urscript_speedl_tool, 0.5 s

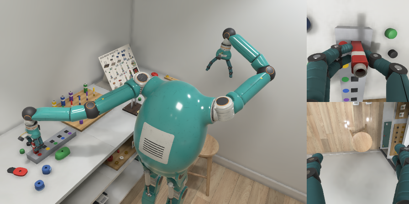R 470 663 1417, 0 100 0, -85 0 52, 126, tips 0 -75 146, 12 74 147, -12 74 147. L -558 1036 1045, -7 100 5, -86 -8 51, 17, tips 0 17 145, 12 -17 146, -12 -17 146. Base. Camera 1896, 5 55 84, 100 -9 0

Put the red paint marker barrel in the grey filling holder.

speedl(in_tool([0.000, 0.000, 0.000, 0.00, 0.00, 0.00]), a=5) # right
rq_move(0) # right
set_thumb([0.000, 0.000, 0.000]) # right
set_index([0.000, 0.000, 0.000]) # right
set_middle([0.000, 0.000, 0.000]) # right
speedl(in_tool([0.000, -0.004, 0.038, 0.00, 0.00, 0.00]), a=5) # left
rq_move(251) # left
set_thumb([0.000, 0.000, 0.000]) # left
set_index([0.000, 0.000, 0.000]) # left
set_middle([0.000, 0.000, 0.000]) # left
set_base([0.000, 0.000, 0.000])
